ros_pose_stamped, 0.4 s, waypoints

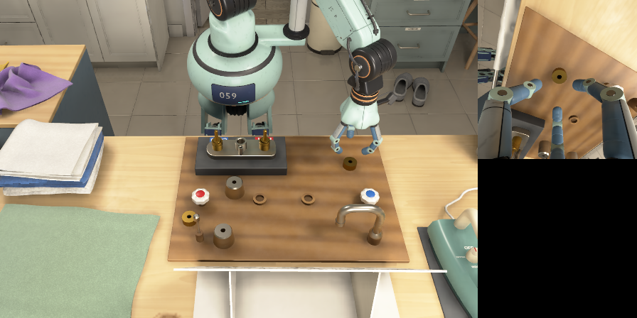R 432 315 951, -1 -1 -100, 100 -6 -1, 57, tips 0 -36 147, 31 18 146, -32 18 147. Base. Camera 1221 68 1738, -68 -3 -73, -2 100 -3
pose: {position: {x: 0.4317, y: 0.3150, z: 0.9515}, orientation: {x: -0.727, y: -0.686, z: 0.008, w: 0.000}}
gripper: {position: 0.0565}
thumb: {thumb_x: 0.0000, thumb_y: -0.0365, thumb_z: 0.1470}
index: {index_x: 0.0308, index_y: 0.0182, index_z: 0.1460}
middle: {middle_x: -0.0316, middle_y: 0.0182, middle_z: 0.1470}
base: {forward: 0.0000, left: 0.0000, turn_left: 0.000}

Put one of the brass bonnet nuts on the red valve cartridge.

pose: {position: {x: 0.4338, y: 0.3226, z: 0.8781}, orientation: {x: -0.726, y: -0.688, z: 0.006, w: 0.001}}
gripper: {position: 0.0568}
index: {index_x: 0.0319, index_y: 0.0180, index_z: 0.1469}
middle: {middle_x: -0.0315, middle_y: 0.0182, middle_z: 0.1470}
